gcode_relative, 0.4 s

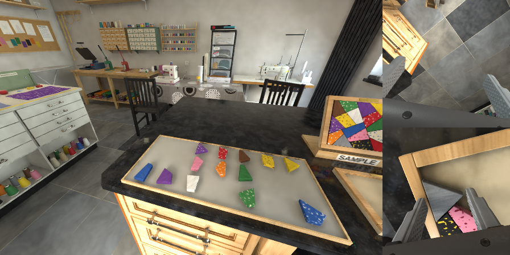R 86 -611 36, 0 -1 -100, 78 -63 1, 56. L 218 263 433, 0 0 -100, 0 100 0, 110. Base. Head -23 31. Camera 123 -35 412, 79 -34 -51, -39 -92 0

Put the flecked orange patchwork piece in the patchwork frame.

T1 G91 G1 X18.8 Y18.7 Z25.1 A-0.1 B-0.1 C-4.8 S55.5
